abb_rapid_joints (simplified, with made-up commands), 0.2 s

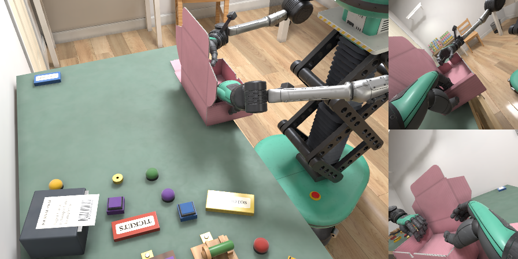R joints 0 14 -3 94 111 -39 -33, 503 -100 877, 23 94 -24, 91 -13 38, 37, tips 19 24 124, 21 75 125, 4 77 124, -11 81 122, -27 82 109. L joints 62 42 -71 73 -58 62 99, 513 108 847, -1 -28 -96, 2 96 -28, 4, tips 16 -38 123, 21 -57 124, 5 -58 123, -12 -58 121, -27 -63 109. Torso joints 275. Base. Camera 886 799 1482, -26 -69 -68, -93 36 0
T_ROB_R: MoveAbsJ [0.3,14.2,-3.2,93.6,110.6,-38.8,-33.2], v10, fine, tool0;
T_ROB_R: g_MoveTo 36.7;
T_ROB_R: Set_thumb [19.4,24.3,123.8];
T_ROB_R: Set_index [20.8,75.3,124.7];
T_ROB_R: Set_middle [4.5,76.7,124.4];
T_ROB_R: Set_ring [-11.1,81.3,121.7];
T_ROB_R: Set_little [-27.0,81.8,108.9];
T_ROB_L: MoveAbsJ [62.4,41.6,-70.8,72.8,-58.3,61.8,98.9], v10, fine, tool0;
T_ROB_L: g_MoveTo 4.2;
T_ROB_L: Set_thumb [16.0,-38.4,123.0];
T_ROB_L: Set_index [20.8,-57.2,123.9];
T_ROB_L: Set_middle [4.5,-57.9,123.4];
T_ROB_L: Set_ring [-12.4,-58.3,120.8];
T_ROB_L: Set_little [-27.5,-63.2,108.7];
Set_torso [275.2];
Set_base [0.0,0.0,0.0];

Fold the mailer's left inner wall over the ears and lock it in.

T_ROB_R: MoveAbsJ [0.6,13.5,-3.0,92.1,111.2,-39.6,-34.3], v30, fine, tool0;
T_ROB_R: g_MoveTo 43.8;
T_ROB_R: Set_thumb [15.4,18.7,124.4];
T_ROB_R: Set_index [20.8,76.8,125.6];
T_ROB_R: Set_middle [4.5,77.4,124.5];
T_ROB_R: Set_ring [-12.6,78.0,121.4];
T_ROB_R: Set_little [-27.3,81.2,109.0];
T_ROB_L: MoveAbsJ [63.7,41.4,-72.5,73.7,-60.9,61.2,101.5], v40, fine, tool0;
T_ROB_L: g_MoveTo 0.0;
T_ROB_L: Set_thumb [21.2,-75.6,101.0];
T_ROB_L: Set_index [20.1,-42.3,117.9];
T_ROB_L: Set_middle [4.2,-51.9,121.1];
T_ROB_L: Set_ring [-11.8,-53.8,119.5];
T_ROB_L: Set_little [-27.5,-62.5,108.8];
